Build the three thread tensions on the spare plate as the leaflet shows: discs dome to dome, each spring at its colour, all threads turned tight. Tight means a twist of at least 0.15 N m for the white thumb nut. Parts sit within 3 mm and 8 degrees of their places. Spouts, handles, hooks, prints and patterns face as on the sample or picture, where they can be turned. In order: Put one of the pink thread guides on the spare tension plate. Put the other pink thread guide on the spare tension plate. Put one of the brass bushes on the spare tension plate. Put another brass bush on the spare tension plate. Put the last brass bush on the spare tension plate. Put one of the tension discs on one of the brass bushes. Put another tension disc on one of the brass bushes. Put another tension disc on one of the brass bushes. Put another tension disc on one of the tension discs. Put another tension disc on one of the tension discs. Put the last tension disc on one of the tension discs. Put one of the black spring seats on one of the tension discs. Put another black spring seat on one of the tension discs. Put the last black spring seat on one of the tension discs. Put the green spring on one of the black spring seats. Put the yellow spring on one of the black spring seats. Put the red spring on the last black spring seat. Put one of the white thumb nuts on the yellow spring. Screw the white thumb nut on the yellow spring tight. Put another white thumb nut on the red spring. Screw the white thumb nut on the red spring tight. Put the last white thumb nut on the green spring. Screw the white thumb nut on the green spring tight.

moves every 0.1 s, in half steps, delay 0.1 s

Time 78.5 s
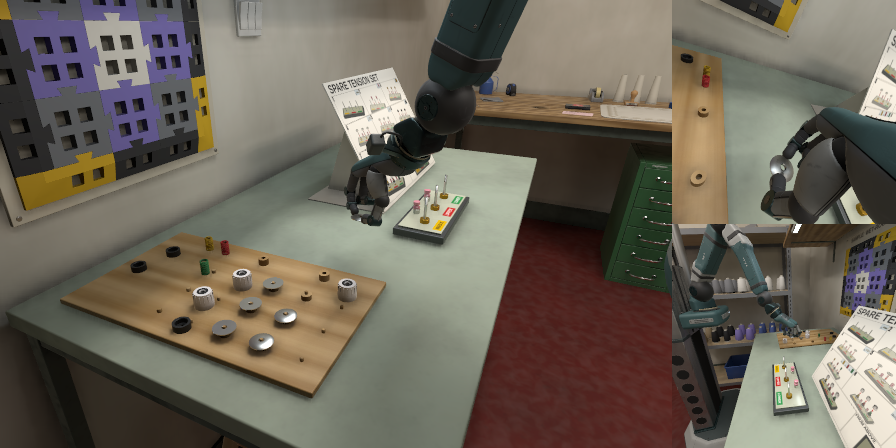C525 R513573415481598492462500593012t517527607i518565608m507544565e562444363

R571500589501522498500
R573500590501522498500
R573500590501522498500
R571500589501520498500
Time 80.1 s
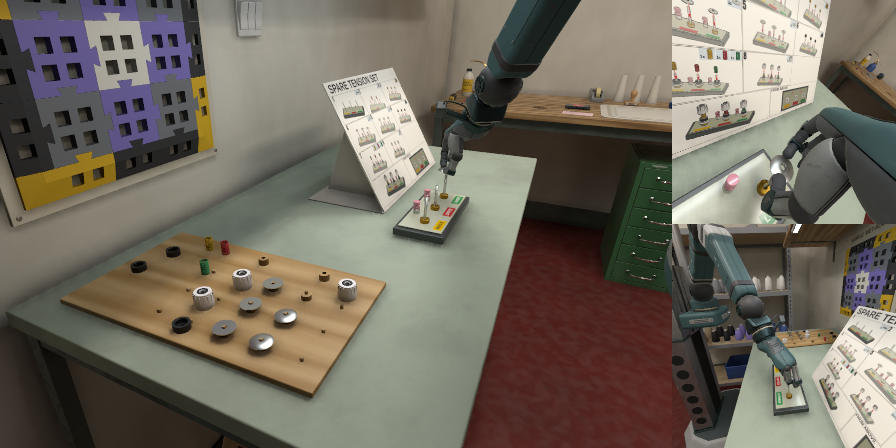C525 R560574477481598501506500600012t517527607i518565608m507544565e583459388

hold
hold
R501508498
R502516496
R502524496
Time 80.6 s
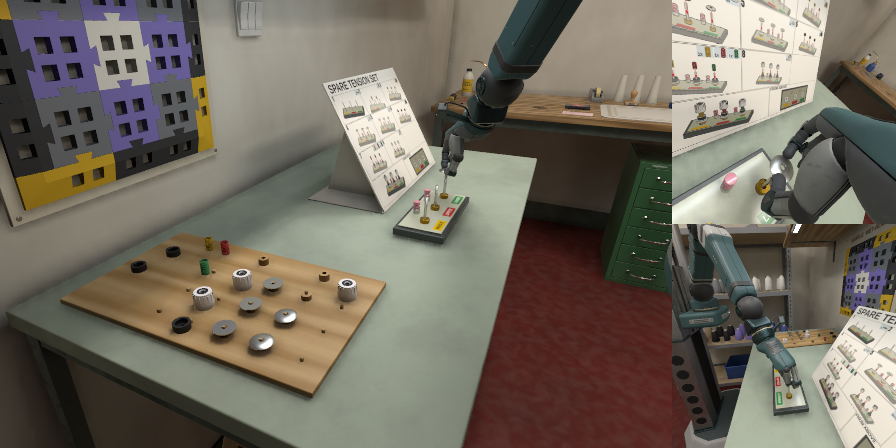C525 R560576477481598501507500600012t517527607i518565608m507544565e583460388

R501532498
R500544500
R500550500
R500542500
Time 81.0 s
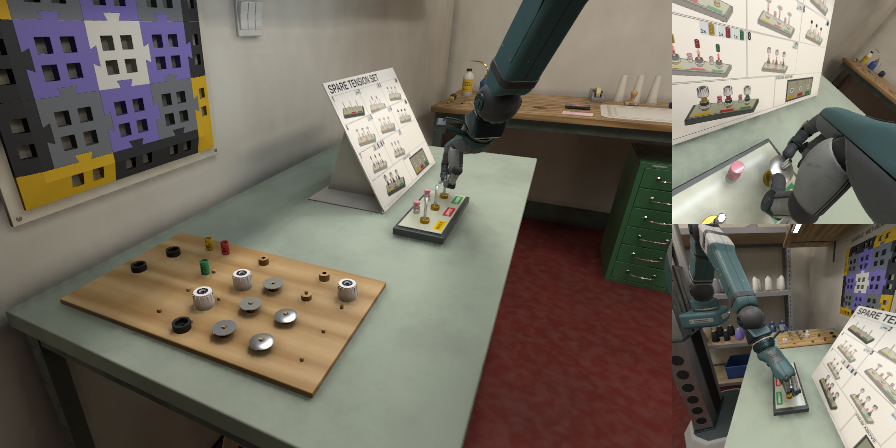C525 R561584476481598501506500600012t517527607i518565608m507544565e582465392

R500528500t500502499
R500514500t500501500i500499500
Rt500499500i500501500
Rt500497500i500504500
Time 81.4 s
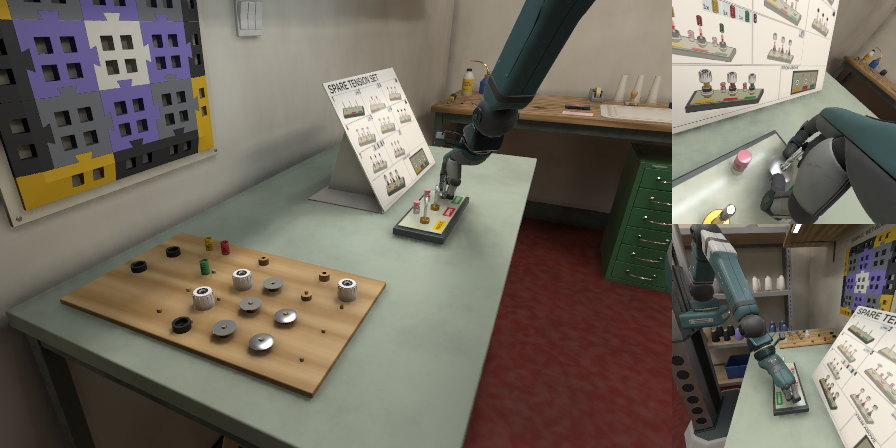C525 R561588476481598501506500600013t518527607i518565608m507544565e582468393

Rt499494501i499506500
Rt499494500i499507500m500499504
Rt499497500i499504500m500500506
Rt500500499m500499507
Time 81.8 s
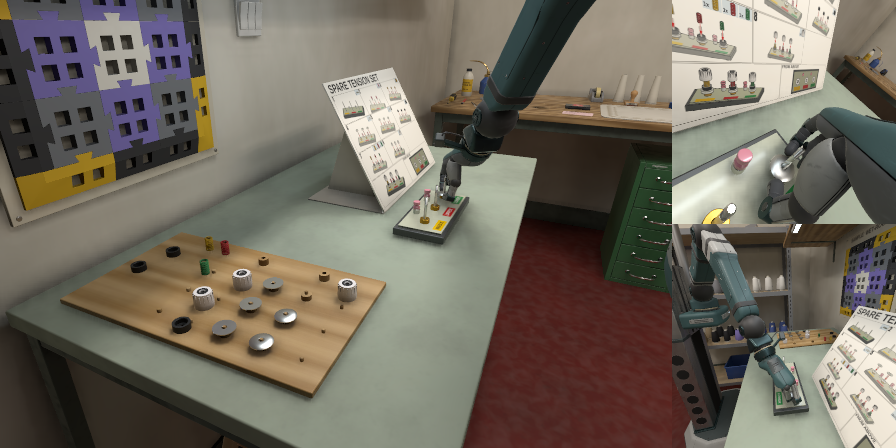C525 R561588476481598501507500600022t517521607i517572608m507544568e582468393

Rm500500505
Rm500500504
hold
Ri500499500
hold
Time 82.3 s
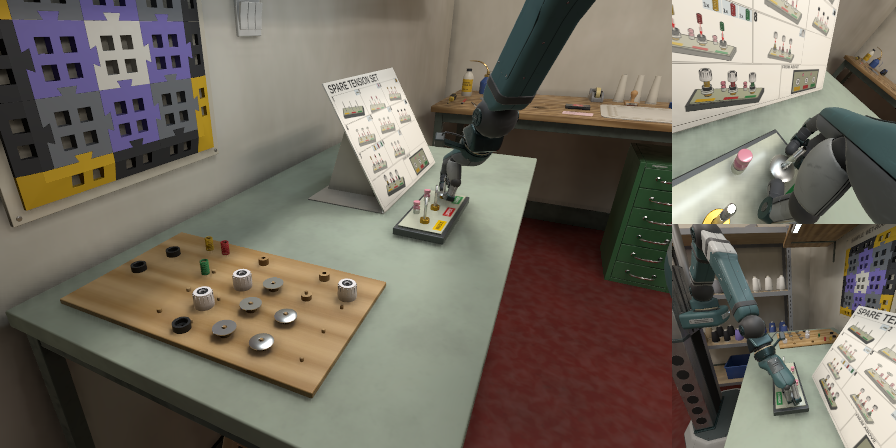C525 R561588476481598501507500600021t517521606i517572608m507544574e582468393

R500496500
R500482500
R501462498t500499500i500502500
R499432497
R492412489
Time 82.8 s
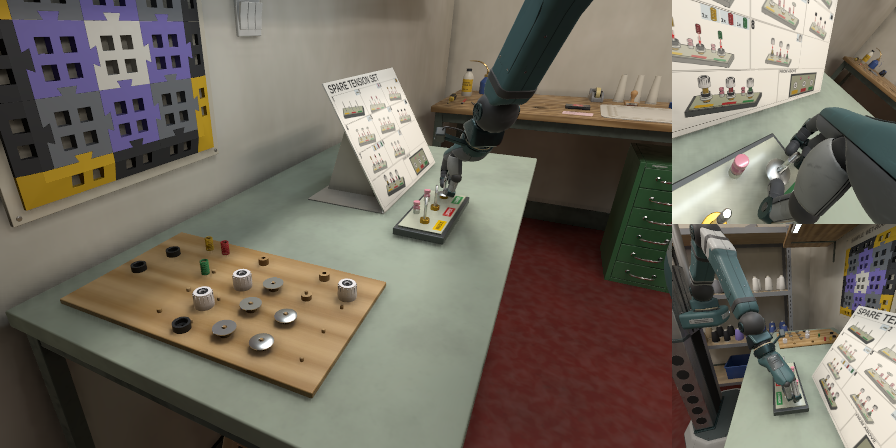C525 R561583476481598501507500600022t517521606i517573608m507544574e582463390

R469430459499494502500
R448464427499490502500
R435490409499486502500
R432500406499486502500
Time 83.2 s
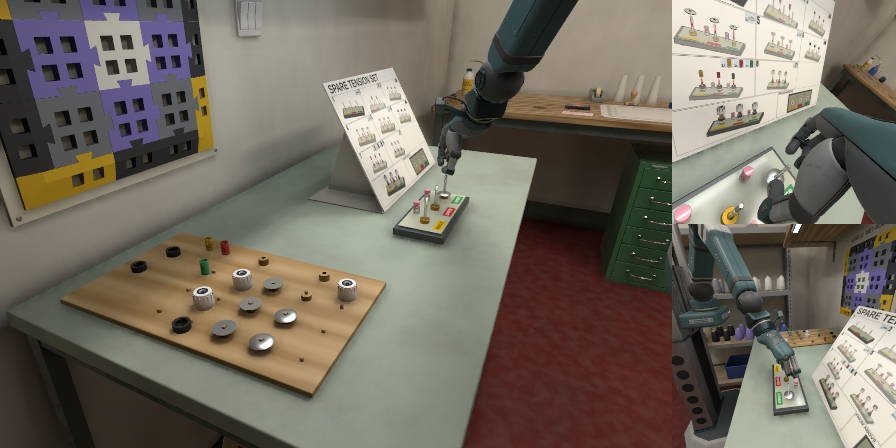C525 R553571466480598501502500600023t517521606i517574608m507544574e579452380

R430502405499484502500
R428504404498484504500
R428504404498484504500
R428504404498484504500
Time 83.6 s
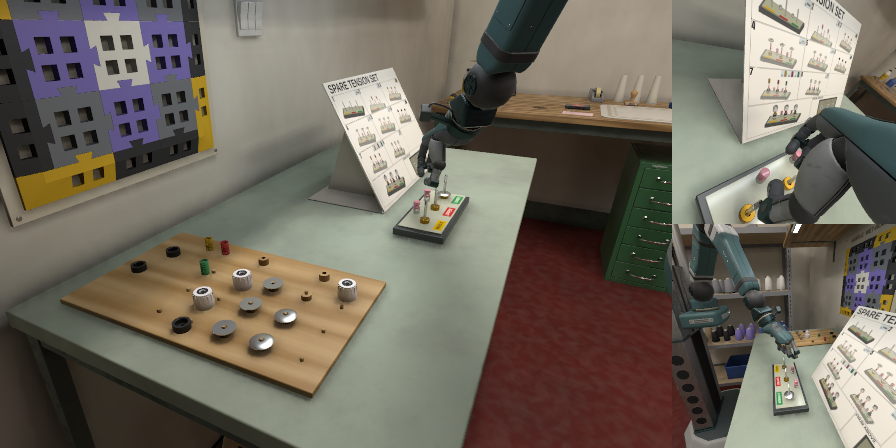C525 R540571446479598498491500600023t517521606i517574608m507544574e573447373

R428502404500482504500
R427502403500482504500
R428502401498480504500
R428504401498480504500
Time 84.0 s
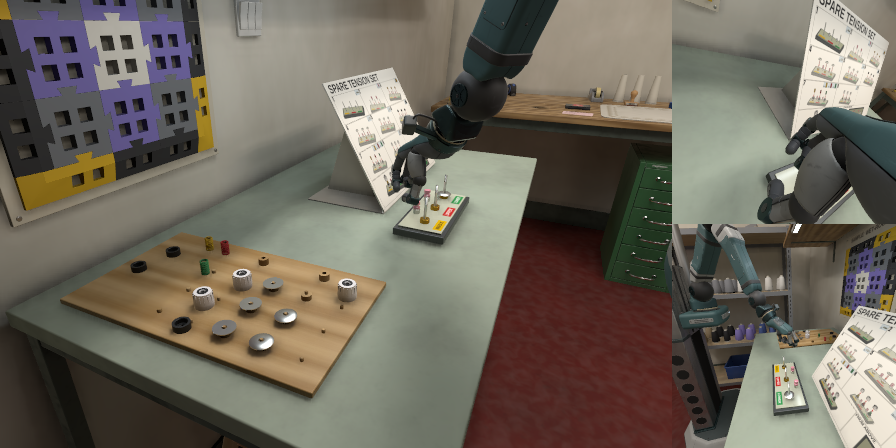C525 R525572426477597495478500598023t517521606i517574608m507544574e567443365

R427504403498478504500
R427502403498478504500
R428502401496478503500
R428502401498476504500
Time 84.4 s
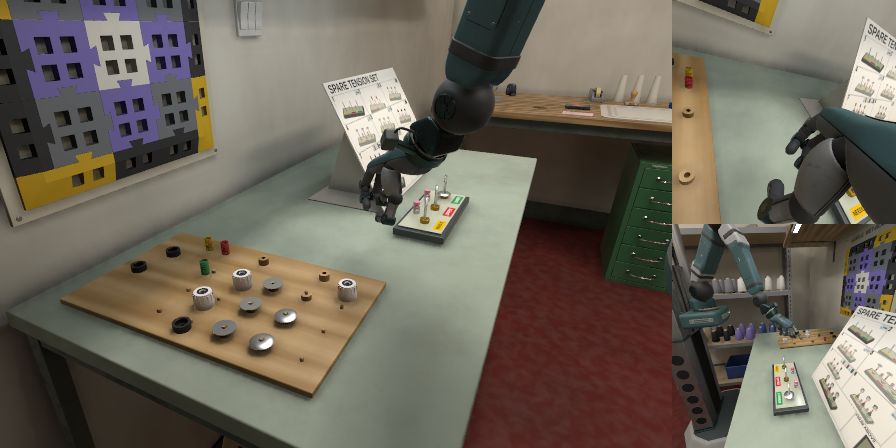C525 R511572406476597491463500593023t517521606i517574608m507544574e560442358

R428504401498476504500
R426502400498476504500
R427504398496476503500
R429508402496476503500
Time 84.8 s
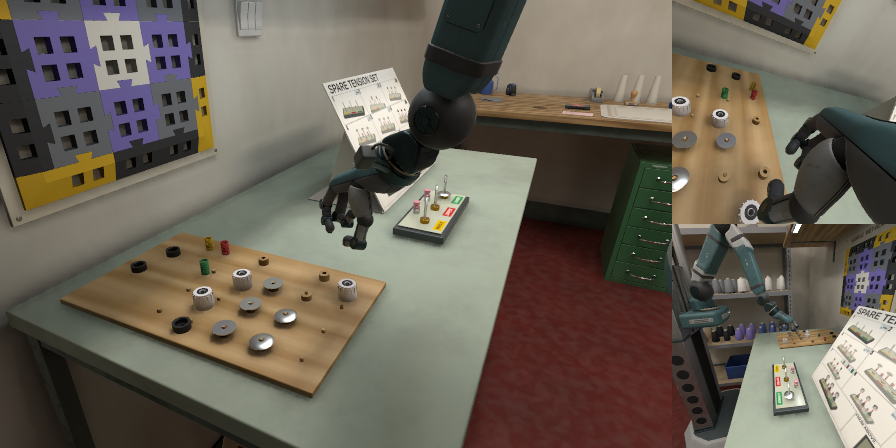C525 R497573386476596485447500585023t517521606i517574608m507544574e553442350

R437530413498478504500
R448552427498482504500
R467556456499488502500
R486546479
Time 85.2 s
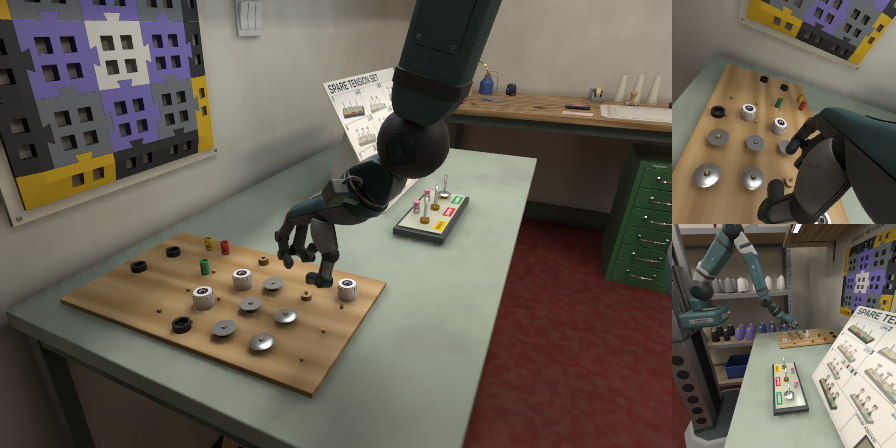C525 R486580370477595480435500576023t517521606i517574608m507544574e542449347

R497524494
R499508497
hold
hold
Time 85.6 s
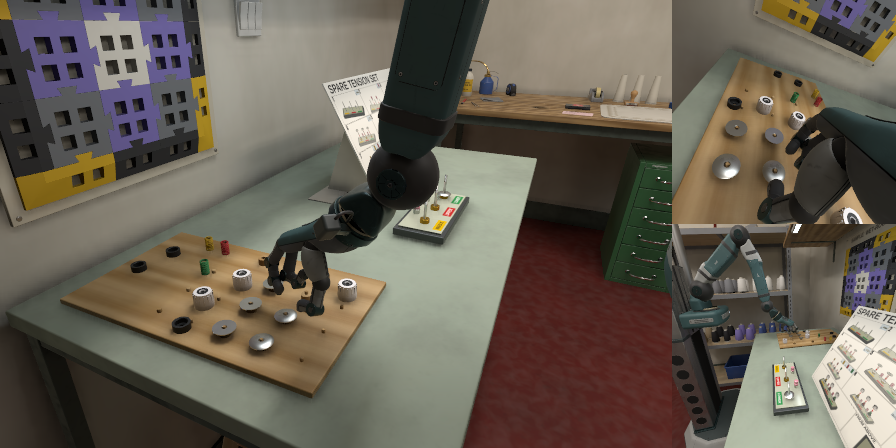C525 R485585368477595480434500575023t517521606i517574608m507544574e540451348

R496508503
R491516504
R488524505
R491526504
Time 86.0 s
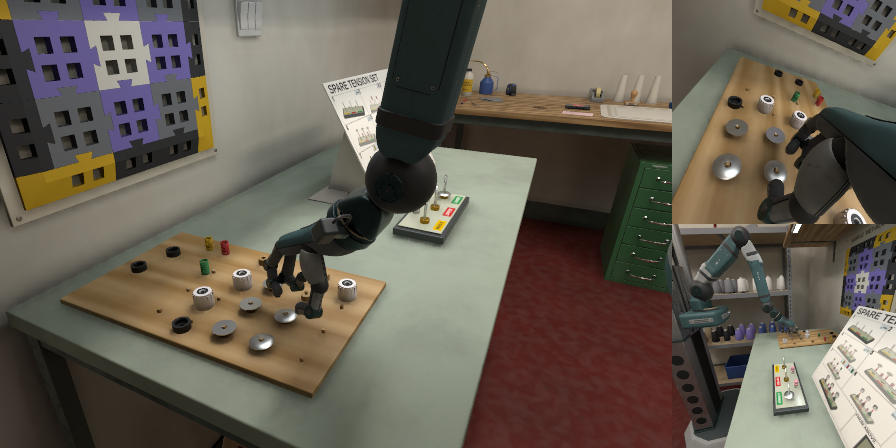C525 R483587369477595480434500575023t517521606i517574608m507544574e538454349

R496524503
R499518502
R500510500
R500504500
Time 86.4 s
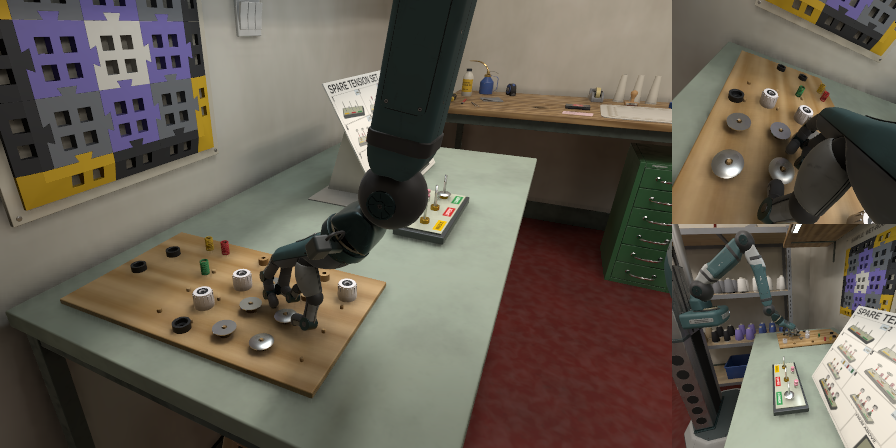C525 R482592369477595480434500575023t517521606i517574608m507544574e535457350

hold
Rt500505500i500495500
hold
Ri500495500
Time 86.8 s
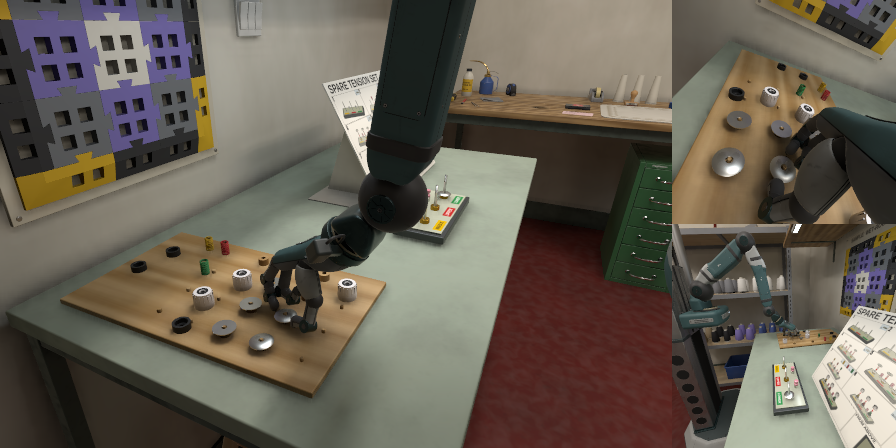C525 R482592369477595480434500575018t517524606i517570608m507544574e535457351

Rt500502500i501495500
hold
Rt500498499i500499499
Rt500501499i500498498m500500497
hold
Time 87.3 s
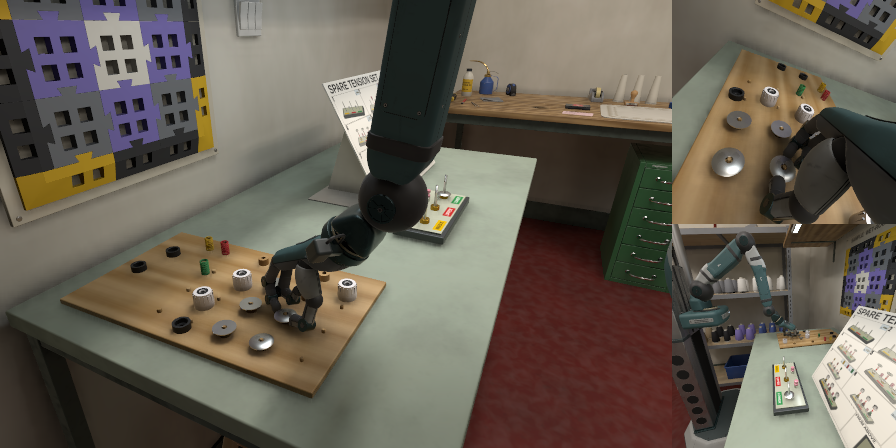C525 R482592369477595480434500575016t517524606i517566608m507544574e535457351

Rt500503499i500497499m500500497
Ri500496500m500500497
Rm500500497
Rm500500497
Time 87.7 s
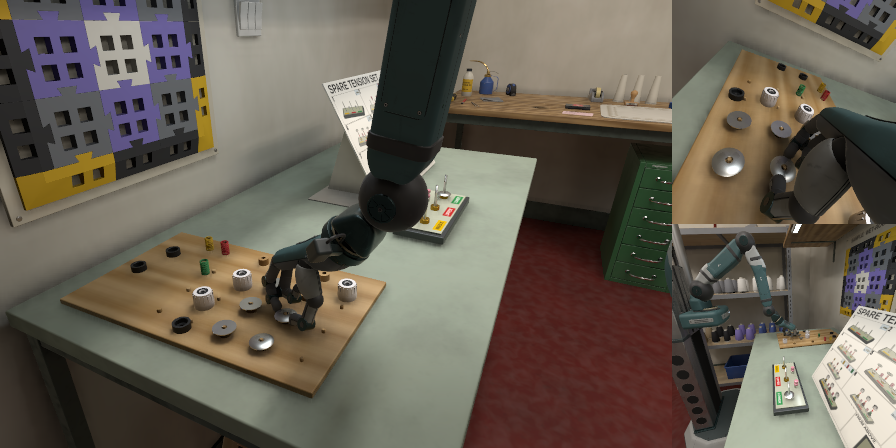C525 R482592369477595480434500575014t517526606i517566607m507544570e535457351

Rm500500497
R500500500m500500497
R500486500
R502466501m500501498
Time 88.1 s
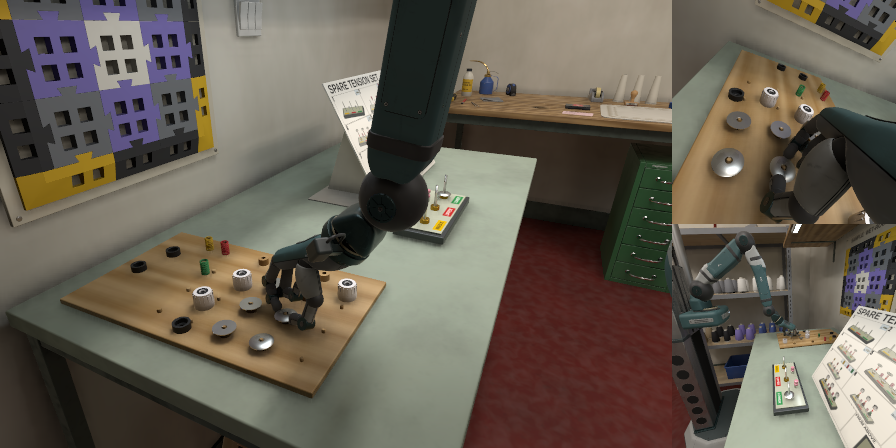C525 R483591369477595480434500575013t517526606i517565608m507544566e536456350

R507434508500502500500t500503499i501496498
R516414522500506500500t500502500i501497499
R537428546500514500500t500501500m500500502
R555454572498522499500
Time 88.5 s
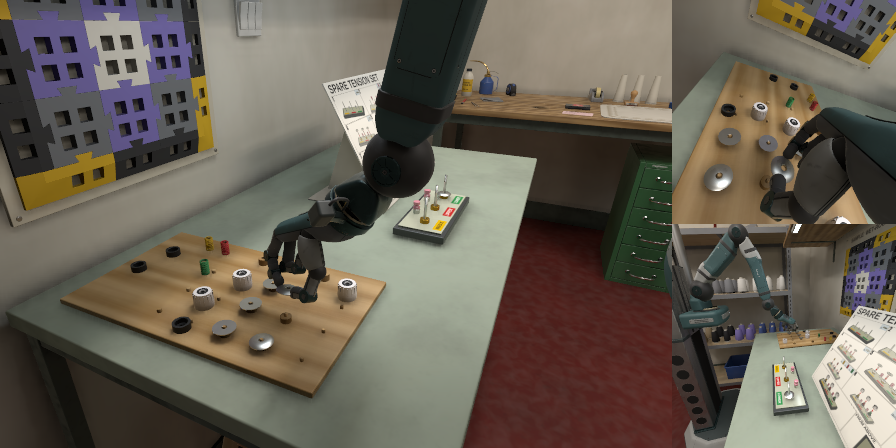C525 R485577372476595481437500578013t517527607i518565608m507545565e547445348

R565480586498526499500m500499502
R570494591500528500500
R572500594500530500500t500502499
R572500594500530500500i500496498
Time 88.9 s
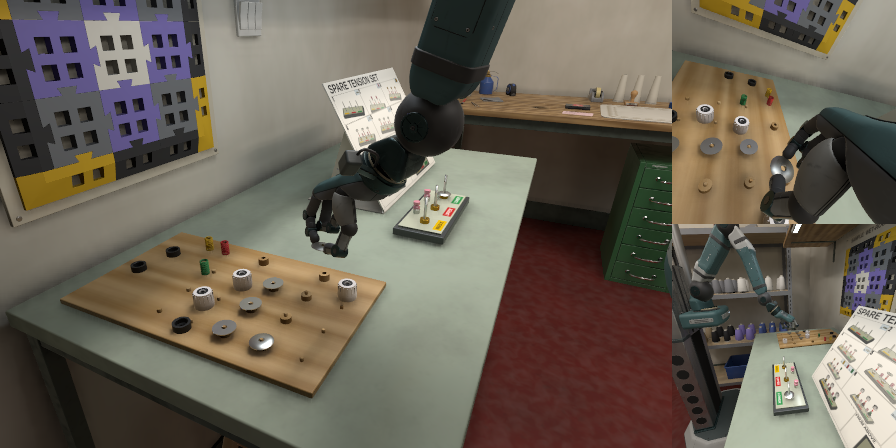C525 R498573390473595485453501588013t517526607i518565608m507544567e555443354

R574502595500528500500m500500499
R574502595502528501500m500501498
R575502598502528501500
R576500596500528500500
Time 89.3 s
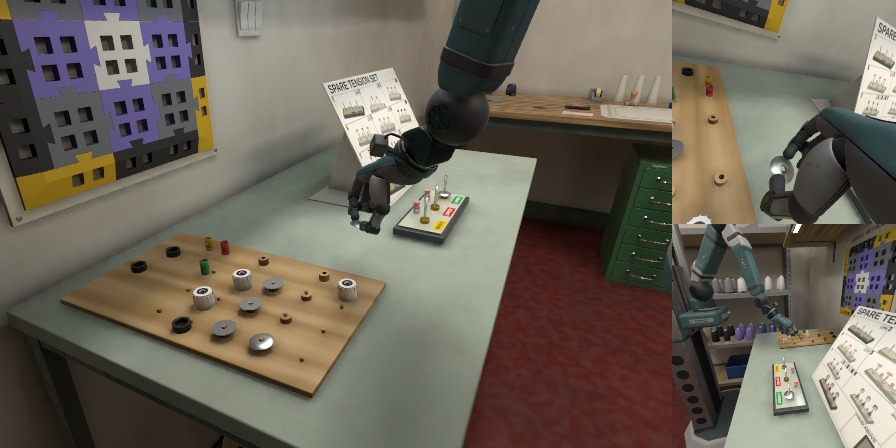C525 R512573409469595491472500596013t518527607i517565608m507544566e562443362

R576500596500528500500
R576500596502526501500
R574502595502526501500
R577502594500524500500
